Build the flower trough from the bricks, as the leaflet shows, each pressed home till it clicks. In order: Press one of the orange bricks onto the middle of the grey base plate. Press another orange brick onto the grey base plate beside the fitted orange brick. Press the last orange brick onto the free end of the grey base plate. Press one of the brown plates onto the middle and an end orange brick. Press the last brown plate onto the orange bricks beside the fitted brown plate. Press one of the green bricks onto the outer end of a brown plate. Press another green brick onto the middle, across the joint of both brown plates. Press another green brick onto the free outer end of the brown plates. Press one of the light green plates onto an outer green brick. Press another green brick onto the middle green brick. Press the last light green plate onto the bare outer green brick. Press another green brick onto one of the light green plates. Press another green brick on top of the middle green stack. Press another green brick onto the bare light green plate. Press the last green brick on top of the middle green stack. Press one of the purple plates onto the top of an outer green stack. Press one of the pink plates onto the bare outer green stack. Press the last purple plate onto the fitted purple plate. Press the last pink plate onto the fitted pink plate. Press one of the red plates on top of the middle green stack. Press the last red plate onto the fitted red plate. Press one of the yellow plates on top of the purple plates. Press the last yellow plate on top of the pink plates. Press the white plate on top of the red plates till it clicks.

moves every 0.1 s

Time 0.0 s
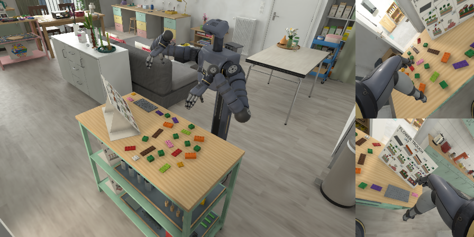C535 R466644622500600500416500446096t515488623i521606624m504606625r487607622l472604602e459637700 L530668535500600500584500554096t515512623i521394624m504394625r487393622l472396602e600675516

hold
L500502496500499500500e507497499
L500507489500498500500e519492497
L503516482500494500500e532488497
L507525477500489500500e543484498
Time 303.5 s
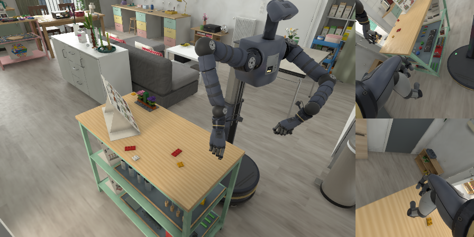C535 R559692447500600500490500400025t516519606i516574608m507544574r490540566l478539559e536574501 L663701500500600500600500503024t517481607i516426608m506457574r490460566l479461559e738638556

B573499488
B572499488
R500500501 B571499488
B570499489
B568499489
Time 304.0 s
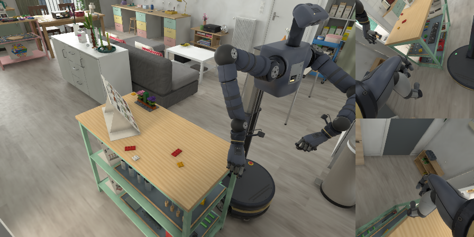C535 R575692420500600500486500401025t516519606i516574608m507544574r490540566l478539559e554574474 L681701467500600500600500498024t517481607i516426608m506457574r490460566l479461559e759638519

B564499489
B560500490
B556500491
B552500490
B547500491
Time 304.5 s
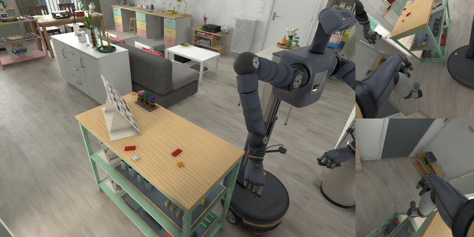C535 R588692396500600500482500402025t516519606i516574608m507544574r490540566l478539559e569574451 L696701439500600500600500495024t517481607i516426608m506457574r490460566l479461559e775638489

B541500493
B535500493
B529500494
B522500496
B515500497
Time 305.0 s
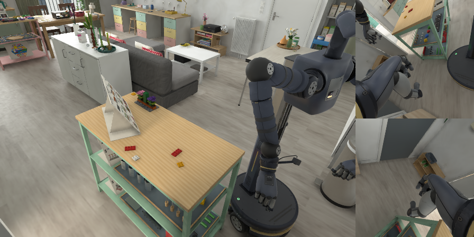C535 R594692382500600500480500402025t516519606i516574608m507544574r490540566l478539559e577574438 L703701423500600500600500493024t517481607i516426608m506457574r490460566l479461559e784638471

B508500498
B503500496
B500500484
B500500466
R498500501 L498500500500501500500 B500500449
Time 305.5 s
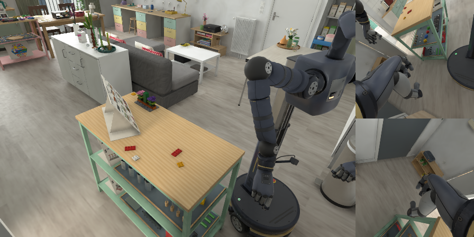C535 R589692386500600500475500403025t516519606i516574608m507544574r490540566l478539559e574574442 L700701421500600500599500487024t517481607i516426608m506457574r490460566l479461559e782638465

B500500440
R498500500 L498500500 B500500438
R499500501 B500500443
R501499501 B500500455
B500500472
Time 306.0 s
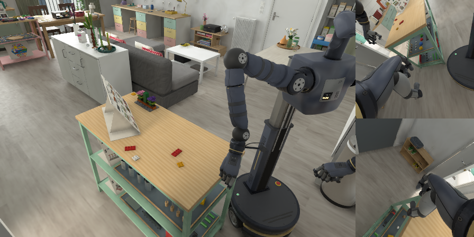C535 R564693407501600500457500410025t516519606i516574608m507544574r490540566l478539559e560574467 L679701420500600500595500467024t517481607i516426608m506457574r490460566l479461559e768638445

R502499499 B500500488
R503499498500500501500 L503500499 B503500494
R502500498 B509500490
B516500482
R499501499 B521499473
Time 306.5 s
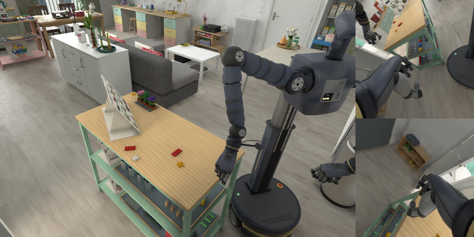C535 R559692411500600500452499412025t516519606i516574608m507544574r490540566l478539559e559574469 L676700418500600499593500462024t517481607i516426608m506457574r490460566l479461559e766638437

L498501498 B527499466
B532499460
R500500500 B537498454
R500500500 B542498447
B547497443
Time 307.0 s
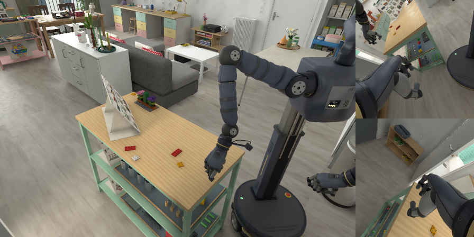C535 R548692415500600500439500421025t516519606i516574608m507544574r490540566l478539559e556574473 L663701404500600500586500449024t517481607i516426608m506457574r490460566l479461559e755638407

B551497437
B554496432
R499501500 L499500500 B557496429
B560496425
B563495422
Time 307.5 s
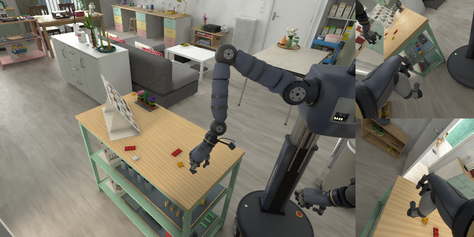C535 R529692425500600500419500441025t516519606i516574608m507544574r490540566l478539559e553574478 L637701382500600500568500427024t517481607i516426608m506457574r490460566l479461559e728638363

B564495419
B565495419
R499500501 B566495418
B567494416
B566494417
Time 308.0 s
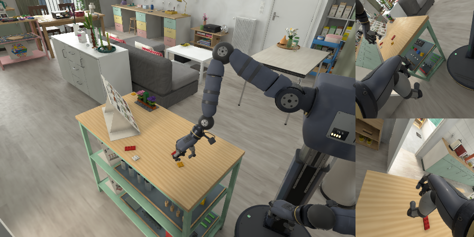C535 R512692443500600500405500469025t516519606i516574608m507544574r490540566l478539559e551574485 L601701368500600500542500409024t517481607i516426608m506457574r490460566l479461559e682638322

L499500501 B565495420
B564495422
B562495422
B560495425
B557495430
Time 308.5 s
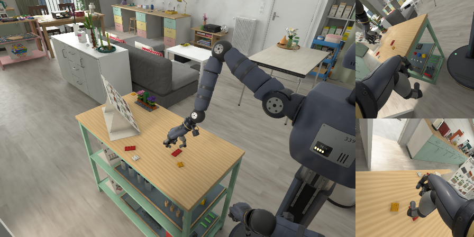C535 R501692463500600500400500499025t516519606i516574608m507544574r490540566l478539559e552574492 L564701365500600500513500401024t517481607i516426608m506457574r490460566l479461559e627638297

B553496434
R500500500 B549496440
B545497445
B541497451
B536498458
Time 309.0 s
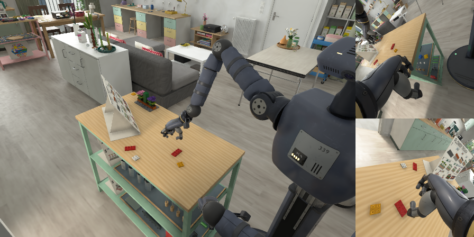C535 R497692481500600500402500522025t516519606i516574608m507544574r490540566l478539559e554574497 L536701372500600500490500401024t517481607i516426608m506457574r490460566l479461559e582638290

R501500500 B531498465
B525498472
R501499499 L502499499 B520499479
B514499487
R501499499 B508499492
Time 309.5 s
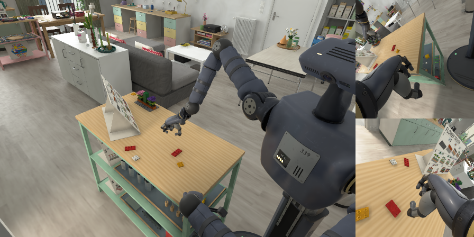C535 R496692489500600500405500532025t516519606i516574608m507544574r490540566l478539559e554574499 L523701376500600500479500402024t517481607i516426608m506457574r490460566l479461559e560638290

B502499498
B500499507
B499499513
B500499512
hold
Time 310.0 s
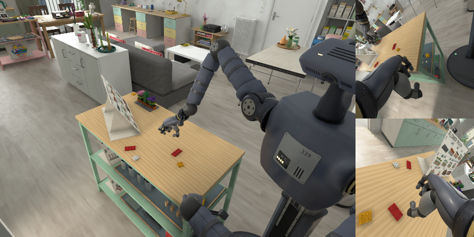C535 R493692485500600500405500530025t516519606i516574608m507544574r490540566l478539559e550574497 L523700373500600500482500402024t517481607i516426608m506457574r490460566l479461559e562638288

hold
hold
hold
hold
L500500499
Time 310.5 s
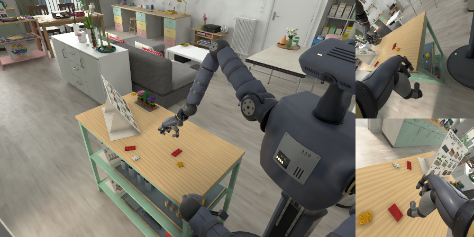C535 R493692485500600500405500530025t516519606i516574608m507544574r490540566l478539559e550574497 L523700373500600500482500402024t517481607i516426608m506457574r490460566l479461559e562638288

hold
hold
R500500500
hold
R497500500500501500500 B500500500
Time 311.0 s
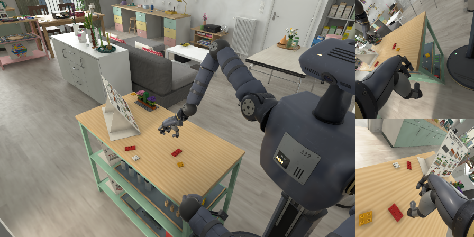C535 R493692485500600500405500530025t516519606i516574608m507544574r490540566l478539559e550574497 L523701373500600500482500402024t517481607i516426608m506457574r490460566l479461559e562638288

R489501499500502500500
R480503500500506500500
R470507501500511500500
R465511502500515500500
R462514503500517500500
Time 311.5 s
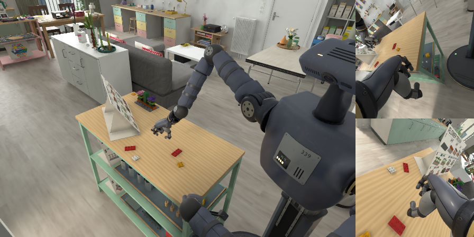C535 R483694485500600500409500541025t516519606i516574608m507544574r490540566l478539559e543581497 L523701373500600500482500402024t517481607i516426608m506457574r490460566l479461559e562638288

R462514504501518501500
R465514505501519501500
R467514506500519500500
R468513506500519500500
R469513506500519501500
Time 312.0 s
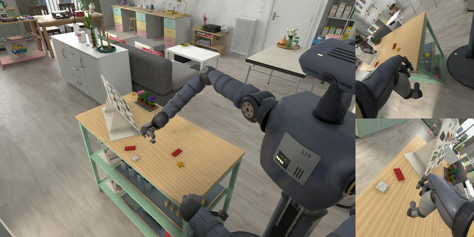C535 R461703488500600500431500572025t516519606i516574608m507544574r490540566l478539559e540611499 L523701373500600500482500402024t517481607i516426608m506457574r490460566l479461559e562638288

R470512505501519501500
R471511505501519501500
R471510504501519501500
R472510503501519501500
R473510503501519501500
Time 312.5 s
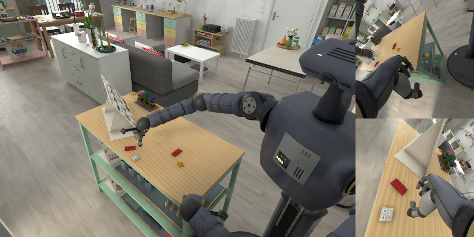C535 R446710490501600499461501592025t516519606i516574608m507544574r490540566l478539559e533639485 L523701373500600500482500402024t517481607i516426608m506457574r490460566l479461559e562638288

R474510503502518501500
R476510502502515501500
R481511501502511501500
R489512500
R494509500
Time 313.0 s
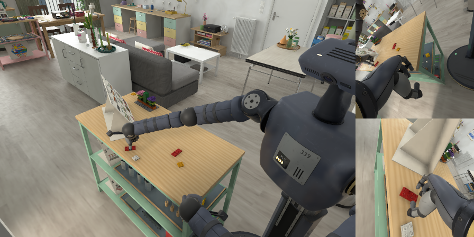C535 R436717490501600499483501599025t516519606i516574608m507544574r490540566l478539559e519646465 L522701373500600500482500402024t517481607i516426608m506457574r490460566l479461559e562638288

R498504502501500501500
hold
hold
hold
hold
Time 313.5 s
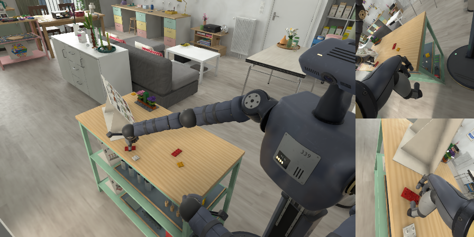C535 R436718490500600500484500599025t516519606i516574608m507544574r490540566l478539559e518646463 L523701373500600500482500402024t517481607i516426608m506457574r490460566l479461559e562638288

R499506500
R499512500
R499512500
R500509500
R500505500
